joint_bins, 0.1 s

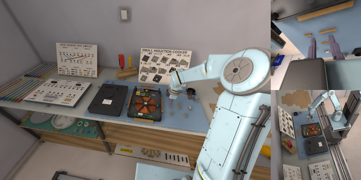R joints 14 24 25 111 -28 56 -85, 507 43 86, -1 0 -100, 100 -3 -1, 31. Torso joints 404. Base. Camera 23 198 599, 74 12 -67, 16 -99 0

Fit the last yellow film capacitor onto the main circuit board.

141 124 127 135 131 124 115 109 128 128 128 128
